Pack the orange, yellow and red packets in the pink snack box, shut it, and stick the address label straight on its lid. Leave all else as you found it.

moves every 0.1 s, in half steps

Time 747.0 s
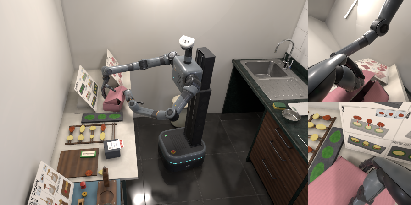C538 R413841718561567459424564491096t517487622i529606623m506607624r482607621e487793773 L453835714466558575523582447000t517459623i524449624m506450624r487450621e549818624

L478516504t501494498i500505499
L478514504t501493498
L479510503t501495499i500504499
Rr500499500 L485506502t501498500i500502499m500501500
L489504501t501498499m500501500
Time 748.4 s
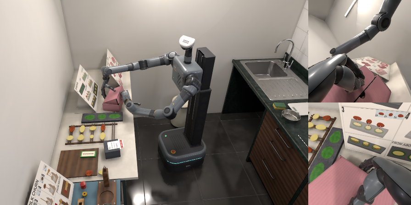C538 R413840718561568459423564491096t517487622i529606623m506608624r482608621e487793773 L447839715466558575523582447000t517460623i524449625m506450624r487451620e545818629

Rr500498500
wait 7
Rm500496501r500499501
hold
hold
hold
hold
Rr500498500
hold
hold
hold
hold
hold
hold
Rm500495500
hold
hold
Rm500496501
hold
Rr500499501
hold
hold
Rr500499500
L497500500
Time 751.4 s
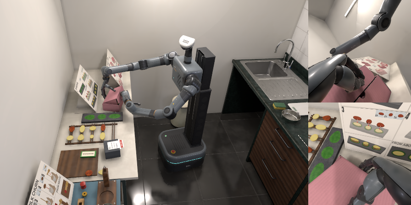C538 R413841718561568459423564491096t517487622i529606623m506607624r482607621e487793773 L447839715466558575523582447000t517460623i524449625m506450624r487451620e545818629

R503502500500502503500 L494498500
R504502498500502506500 L492498500
R506502500500500506500m500496501 L492500500
R506502500500500506500 L494504500
R504502498500500506500 L497508500500502497500
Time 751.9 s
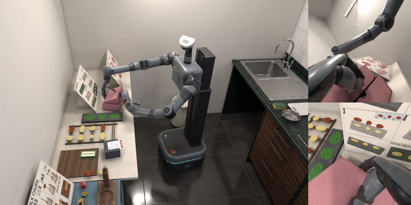C538 R413841718557571459420560492096t517487622i529606623m506607624r482607621e489796777 L446839715466558575523582447000t517460623i524449625m506450624r487451620e544818630

R504502498500500506500 L497512500
R506502500500500506500m500495501 L499512501500500500500
R506504500502500507500m500495502 L500512500
R507504498502500507500e505504521 L500512500
R507504498500500506500 L500510500
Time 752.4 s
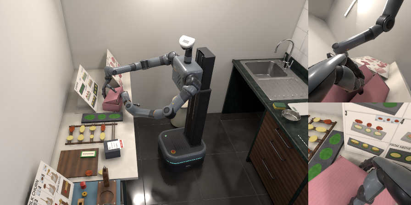C538 R414842718551576460416553493096t517487622i529607623m506608625r482607621e490798782 L446842715467558575523582447000t517460623i524449625m506450624r487451620e544819631

R504504498500500503500m500495501 L500508500
hold
hold
Rr500501500
Rm500495500
hold
Rr500499500
Rr500499500
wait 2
Ri500499501
Rm500495501
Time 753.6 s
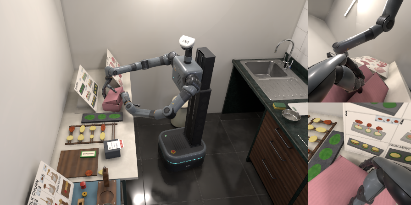C538 R414842717550576460415552493096t517487622i529607623m506607624r482607621e491798783 L447842715467558575523582447000t517460623i524449625m506450624r487451620e544819631

Ri500498500
hold
Ri500498500
Ri500496501
Ri499493502
Ri499492503
Ri499490503
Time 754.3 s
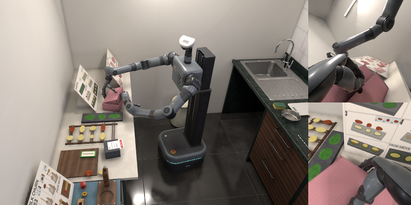C538 R414842718550576460415552493096t517487622i529605623m506607625r482607621e491798783 L446842715467558575523582447000t517460623i524449625m506450624r487451620e544819631

Ri499490503m500495501
hold
Ri499489503
Ri499489503
R507502498500498500500i499488503m500497501
R507504498502498504500m500497500 L497504500500500497500
R508504500502500507500 L501504499
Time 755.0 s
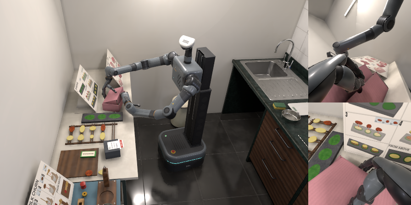C538 R414842718549578460414550493096t517487622i529603624m506605625r482607621e491799784 L447842715467558575523582447000t517460623i524449625m506450624r487451620e544819631

R508506500500500508500i499488502m500498500 L504502498
R507506498500498508500 L505498497
R507506498503498508500m500501500 L507496495
R508506497502500510500t499503501m500503500 L508494494r500497501
R507506498501500511500t498504501i499490502 L508494494
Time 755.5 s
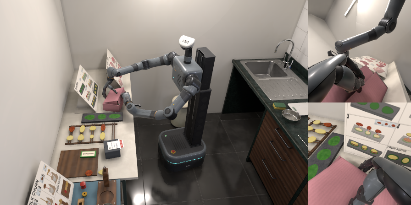C538 R415843717541582461409542494096t518484621i528599625m506606625r482607621e493801788 L449843714467558575524581447000t517460623i524449625m506450624r487452620e546819629

R506506500501498511500t499505502 L510494495
R506506500502498510500t499506502 L511496497
R504508498502500510500t499507502 L511498497
R503508500501500511500i499495501 L511496497
R503506500501500511500t499506502i500498501 L510496495
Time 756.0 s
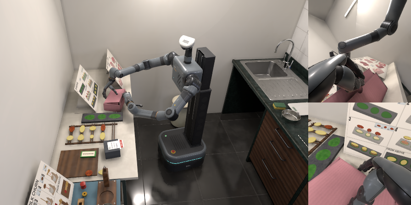C538 R415844717533586462406533494096t517487622i528593627m506606625r482607621e495803792 L452841713467558575524581447000t517460623i524449625m506450624r487449621e548819627

R503506500502500510500i500499500 L508498497
R503508500502500510500i500499500 L508498497
R503508500502500510500t499504501i500501500 L510498495
R503508500502500510500i500502500 L511496497
R503508500502500510500i500502499 L511496497
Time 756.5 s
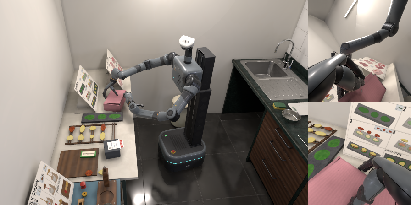C538 R416846717525590464403525494096t517488622i528595627m506606625r482607621e497805794 L454841712467558575524581447000t517460623i524449625m506450624r487449621e551820624

R501506501502500510500i501507498 L510498495
R501506501502500513500i501510497 L508498497
R501508501502500513500t499502501i501509498 L508498497
R501508501502500510500t499502500 L510498495
R500508500502500510500 L510498495
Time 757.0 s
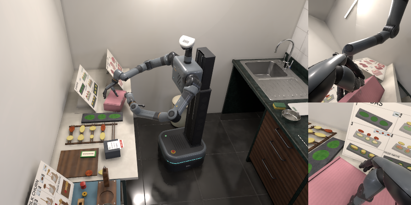C538 R416847717517592465402517494096t517488622i529606623m506606625r482607621e500807797 L457840711467558575524582447000t517460623i524449625m506450624r487449621e553820622

R501510501502500510500 L510496495
R501506501500500508500t499501500 L507496498
R501506501500500506500 L503500500
Rt499500501
hold
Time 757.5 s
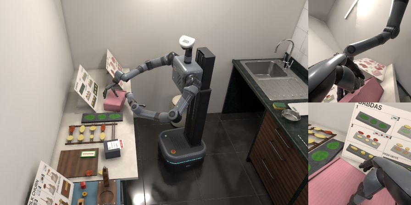C538 R416847717512593465401511494096t517488622i529606624m506606625r482607621e501808798 L458840710467558575524582447000t517460623i524449625m506450624r487449621e554820621

L500500500
R500500500t499508502i500496502m500496500r500495500 L507496498t501498500i500501500m500499500r500499500
R501480499 L520488496t500504500i500495500m500493500r499493500
R500460500501498501500i500496501m500496500r500495500 L532480488500498500500t500511501i501488501m500483502r499490500
R499448504502492504500i499494500m500496499r500495500 L542474474499494499500t500514500i501485500m500487500r499486500
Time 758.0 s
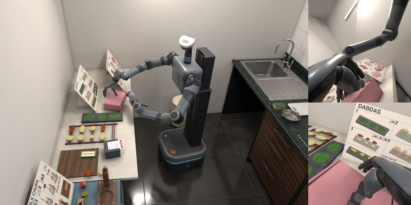C538 R416843717513593466401511494091t517494624i529601625m506603625r482602621e500807798 L462837709467558574524581447004t517464623i524444625m506443625r487443621e558819618

R501452511503484505500m500496500r500495500 L541476451497488497500i501488500m500489500r499489500
R504470522505474507500i500496500m500495500r500495500 L527480425498480496500r499493500
R506486527506468508500t500496499i500496500m500495500r500495500 L515486409498474493500t500502500m500497500
R506492529508466510500i500495500m500495500r500495500 L510490402497470492500
R506490529508466510500t500496499m500495500r500495500 L510490402495470493500
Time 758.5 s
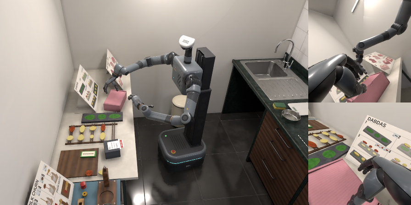C538 R417835724513596475406504467084t516493623i528592625m506594625r483593621e501802804 L469832685454563563541578453026t517474623i525432625m506432625r486432621e576815606

R507490528506466508500i500496500m500495500r500495500e504476525 L509488400497472495500
R509490526506464508500i500495500m500495500r500495500 L509488400497472495500
R507490528508464510500m500495500r500495500 L509490400495470493500
R507492528508466510500i500495500m500495500r500495500 L510490402495470493500
R507492528506466508500i500495500m500495500r500495500 L509490403497470495500
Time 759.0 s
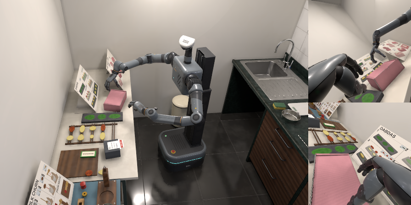C538 R419833731511598485419500441079t516491623i527586625m506587625r484586621e502796810 L471830659444567548556574462026t517474623i525432625m506432625r486432621e594808600

R507492528506464508500i500495500m500495500r500495500 L507490402497470495500
R507492528508464510500i500495500m500495500r500495500 L507488402495470493500
R507492528508466510500i500495500m500495500r500495500 L507488402495470493500
R509490529508466510500i500495500m500495500r500495500 L506490401495470493500
R509492529509466508500i500495500m500495500r500495500 L506490401495470493500
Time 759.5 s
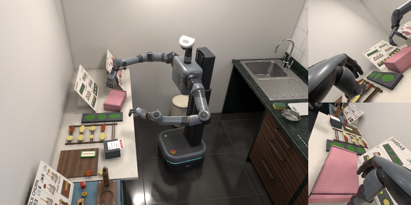C538 R421831740505600495446499416070t516491623i526578625m506579625r485577621e503793814 L473827628437573526570568480026t517474623i525432625m506432625r486432621e606801598

R510492528507464507500i500495500m500495500r500495500 L507490402495470493500
R508492524506468508500i500495500m500495500r500495500 L506490401495468493500
R504494520505476507500i499495500m500495500r500495500 L506488401497468495500
R504496514503484503500i500495500m500495500r500495500 L506488401495470493500
Ri499495500m500495500r500495500 L506490401495470493500
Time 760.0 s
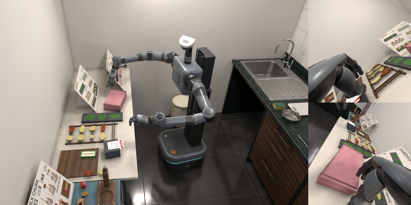C538 R422829746500600500467500406063t516491623i526570625m506571625r485570621e504791815 L476824599437578505578563499026t517474623i525432625m506432625r486432621e612794597

Ri499495500m500495500r500495500 L504488399495468493500
Ri499494500m500495500r500495500 L504490399495468493500
Ri499494500m500495500r500495500 L505490410496472496500
Ri499494500m500495500r500495500 L505492432496480496500
Ri499494500m500495500r500495500 L503494457497486497500e494480495
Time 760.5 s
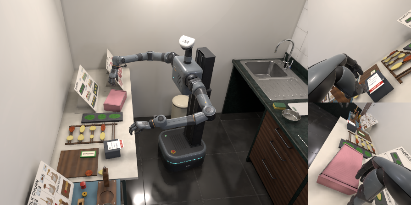C538 R422829745500600500467500406054t516491623i525561625m506563625r486562621e504791815 L477821576442581488579559516026t517474623i525432625m506432625r486432621e612789596

Ri499494500m500495500r500495500 L500496482e497490497
Ri499494500m500495500r500495500 Le499496499
Ri499494500m500495500r500495500
Ri500495499m500494500r500495500
Rm500494500r500495500
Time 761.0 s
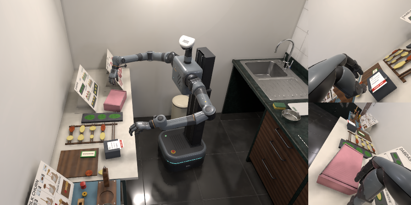C538 R422830745500600500467500406046t516491623i524552625m506555625r487554621e504791815 L477821574442581487579559517026t517474623i525432625m506432625r486432621e612787596

Rt500504501i500497499m500499499
Rt500509502i500496499m500500499
Rt500506500i500500501m500498500
Rt500504500
Ri500502500
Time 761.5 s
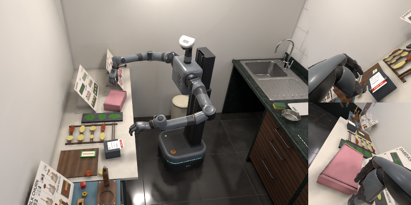C538 R422829745500600500467500406036t517499624i524551625m506551625r487551621e504791815 L477821574442581487579559517026t517474623i525432625m506432625r486432621e612788596

Rt500503500
Rt500502500
hold
Rt500502500
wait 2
Rt500502500
Rt500504500
hold
Rt500508500
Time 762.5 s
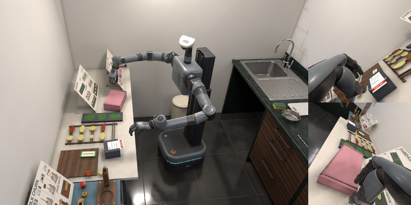C538 R422830745500600500467500406027t517506624i523547624m506551625r487551621e504791815 L477821574442581487579559517026t517474623i525432625m506432625r486432621e612788596

Rt500512500
Rt500516500
Rt500516499
Rt500514499
Rt500511500 L500504500
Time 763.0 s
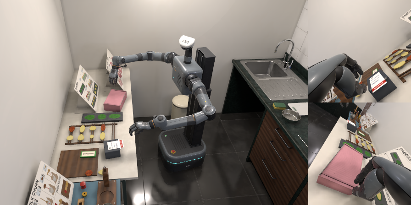C538 R422830745500600500467500406007t517526624i523547624m506551625r487551621e504791815 L477821574442581487579559517026t517474623i525432625m506432625r486432621e612788596

Rt500508500 L496516502499500507500
Rt500507500 L489528501497498516500
Rt500507500 L484544499494496524500
Rt500506500 L480556501493496529500
Rt500507500 L479564503492496530500
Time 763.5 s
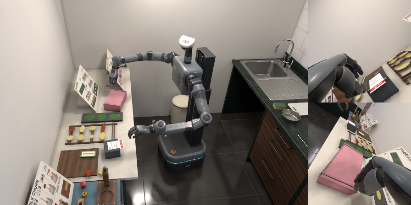C538 R422829745500600500467500406000t517536624i524548624m506551625r487551621e504791815 L473830575430570483568572516026t517474623i525432625m506432625r486432621e609816607

Rt500504499i500502500 L479564503492496533500
Rt501505499i500501500 L477564501492496530500
Rt501503499i500501500 L475564501494496527500
Rt501504499 L469550499497498519500
L466532496499498510500
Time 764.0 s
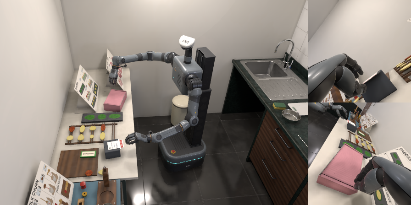C538 R422830746500600500467500406000t516537624i524549624m506551625r487551621e504791815 L465846575416549477547587513026t517474623i525432625m506432625r486432621e589841637

L465514491
L468506490
L473500492
L480500495
L490500496
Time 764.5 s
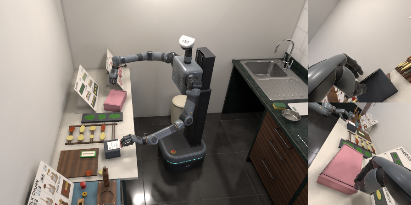C538 R422830745500600500467500406000t516537624i524549624m506551625r487551621e504791815 L457847573415548477546588513026t517474623i525432625m506432625r486432621e580840636

hold
L500498500
Ri500502500
Ri500502500
Ri500502500
Ri500502500
Ri500502500
Ri500502500 Lt500498500i500502500m500501500r500501500
Rt500503499i500502500 Lt500495500i499506500m500505500r500505500
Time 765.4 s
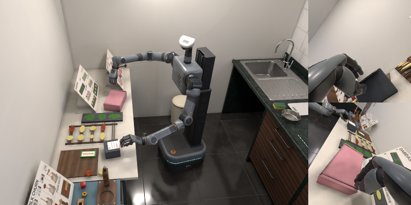C538 R422830745500600500467500406000t516538624i524549624m506551625r487551621e504791815 L457848573415548477546588513025t517474623i525432625m506432625r486432621e579840636

Ri500502500 Lt500495500
Ri500502500 Lt500496500i499506500m500505500r500505500
Ri500502500 Lt500496500i499506500m500505500r500505500
Rt501504499i500502500 Lt500496500i499506500m500505500r500505500
Ri500502500 Lt500496500i499507500m500505500r500505500
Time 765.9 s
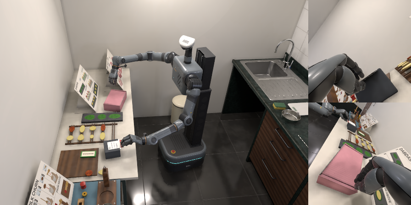C538 R422830745500600500467500406000t516537624i524549624m506551625r487551621e504791815 L457848573415548477546588513008t517467623i524443625m506441625r486441621e579840636

Ri500502500 Lt500496500i499507499m500506499r500505500
Ri500502500 Lt500496500m500506500r500505500
Ri500502500 Lt500496500i500502499m500505500r500505500
Ri500502500 Lt500497500m500504500
Ri500502500 Lt501494498i500504499m500500499r501506500
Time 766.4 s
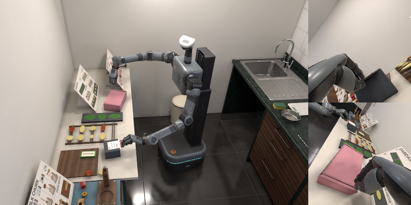C538 R422829745500600500467500406000t516537624i524549624m506551625r487551621e504791815 L457847573415548477546588513001t517464624i524447625m506447625r487448621e579840636

Ri500502500 Lt501487495i499508497m500502498
Ri500502500 Lt502480492i499512495m500504497
Ri500502500 Lr500504498
Ri500502500 L500502500500500500500m500505498r500505498
Ri500502500
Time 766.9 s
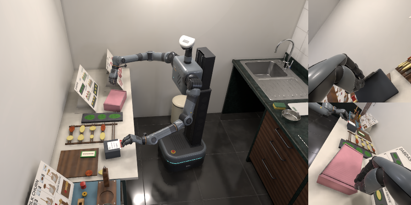C538 R422829746500600500467500406000t516537624i524549624m506551625r487551621e504791815 L457847573415547477545588512000t516462623i524448624m506448624r487450622e579840636

Ri500502500
Ri500502500 Lt503482493i499511496m500504498
Ri500502500
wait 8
Rt500503498
hold
Rt500504499i500502500m500499500
Rt501505499i500502500 Lm500503498r500505497
Ri500502500m500499499
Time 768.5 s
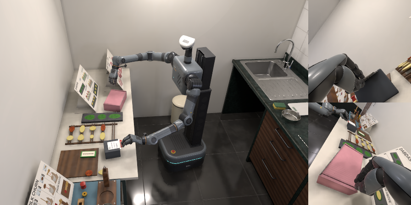C538 R422829746500600500467500406000t516538624i524548624m506550625r487551621e504791815 L457847573415547477545588512000t516462623i524449625m506448624r487450621e579840636

Rt501504499i500502500 L501504499e488502513
Ri500502500 Le479504524
Ri500502500 Le477504525
Ri500502500 Le476504524
Ri500502500 Le474502525
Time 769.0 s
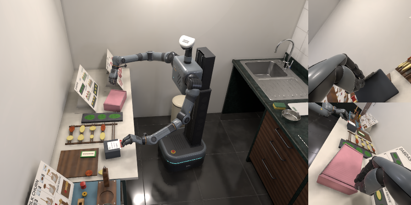C538 R422830746500600500467500406000t516538624i524548624m506550624r487551621e504791815 L457847573415547477545588512000t517462623i524449625m506448623r487450621e574841642

Ri500502500 L501502499e477500522
Ri500502500 L499494499e488500511
Ri500502500 L497482497m500502499r500504498e499500499
Ri500502500 L493462496
Ri500502500 L488448495
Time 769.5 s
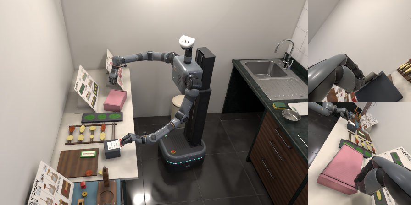C538 R422830746500600500467500406000t516538624i524548624m506550624r487551621e504791815 L456842573415547477546588512000t517460622i524449625m506448623r487453620e572841643

Ri500502500 L483438495t503485494i499511495m500502500r500501500
L480434498
L479436511t502490496i499510495r500499501
L479448527500504500500t502493498i499508497m500502499
Ri500503500 L480464552500506500500
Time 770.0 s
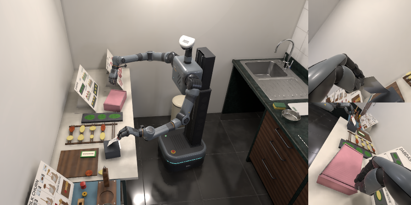C538 R422829745500600500467500406000t516538624i524548624m506550624r487551621e504791815 L451828574415548477546588513000t517459622i524449624m506447624r487453620e573838636

Ri500503500 L484478575500506500500
Ri500503500 L485490591500508500500e514514526
Ri500502500 L486496603499510501500t503490496i499508496m500503498e512516532
Ri500502500 L485500607500510500500t502492497i499507497m500502499e514514529
Ri500502500 L485498607500510500500t502491497i499508497m500503499e513510525
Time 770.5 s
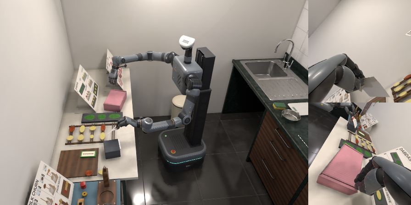C538 R422830745500600500467500406000t516538624i524549624m506550624r487551621e504791815 L447823597414548483547588509000t517459622i524449624m506447624r487453620e578841641

Ri500502500 L486498606500510500500t503490496i499509496r500501500e511508523
Ri500502500 L486498606500510500500t503488495i499510495m500504498e508508521
Ri500502500 L486500606501510501500t503487495i499511495e504508520
Ri500502500 L484500604501510501500t503486495m500505498r500501499e501506517
Ri500502500 L484498604500510500500t503490496i499510496m500503498r500501500e498502514
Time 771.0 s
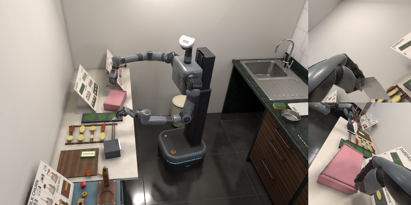C538 R422830746500600500467500406000t516538624i524549624m506550624r487551621e504791815 L442823629412547492547588505000t517459622i524450624m506448624r488454620e579843647

Ri500502500 L485498607500510500500t502492498i499508497m500503499e494500513
Ri500502500 L486498606500510500500r500499500e491502513
Ri500502500 L486498606500510500500e488500511
L484498604500510500500e483496504
L484500604500510500500i499509496m500503498e475492489
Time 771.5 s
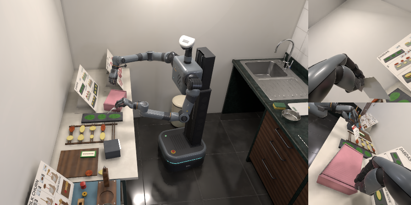C538 R422829746500600500467500406000t516538624i524549624m506550624r487551621e504791815 L438822659412547499547588501000t516459623i524449625m506448624r487454620e576843650

L486498606500510500500t503489496i499510496m500504498e469486472
L484500604500510500500t503487495i499511495e462482474
L484500604500510500500e459486495
L486498606500510500500t503486495i499512495m500505498e455486505
L486498606501510499500t503489496i499511496e449480503
